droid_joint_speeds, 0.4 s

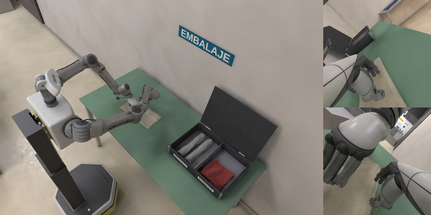R joints 70 19 -66 46 107 -60 -69, 741 -11 64, 3 2 -100, -8 100 1, 50, tips 13 18 134, 25 83 136, 6 84 135, -11 85 132. L joints 90 30 -128 85 21 10 62, 628 -21 67, 7 -1 -100, -8 100 -2, 49, tips 13 -18 134, 25 -84 136, 6 -84 135, -11 -84 131. Torso joints 794. Base. Camera -143 -1110 1603, 47 47 -75, 72 -69 2

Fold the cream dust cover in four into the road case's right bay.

[-0.02, -0.04, 0.01, -0.06, -0.01, 0.00, -0.04, 0.52, 0.000, 0.000, 0.000, 0.000, 0.000, 0.000, 0.000, 0.000, 0.000, 0.000, 0.000, 0.000, -0.04, -0.01, 0.00, -0.04, -0.01, 0.01, -0.02, 0.53, 0.000, 0.000, 0.000, 0.000, 0.000, 0.000, 0.000, 0.000, 0.000, 0.000, 0.000, 0.000, 0.000, 0.000, 0.000, 0.000]
